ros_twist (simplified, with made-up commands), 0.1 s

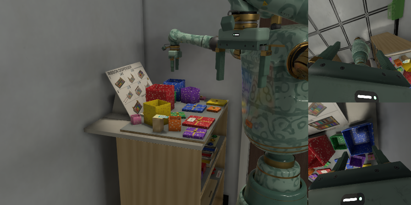R 322 -737 218, 0 1 -100, -52 -85 -1, 72. L 379 379 368, 1 0 -100, 50 -86 0, 110. Base. Camera 664 1003 502, -11 -95 -28, -99 12 -3

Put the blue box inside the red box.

right_twist: {linear: {x: 0.008, y: -0.007, z: -0.108}, angular: {x: -0.04, y: -0.02, z: 0.00}}
right_gripper: {position: 0.072}
left_twist: {linear: {x: 0.000, y: 0.000, z: 0.000}, angular: {x: 0.00, y: 0.00, z: 0.00}}
left_gripper: {position: 0.110}
cmd_vel: {linear: {x: 0.000, y: 0.000}, angular: {z: 0.00}}
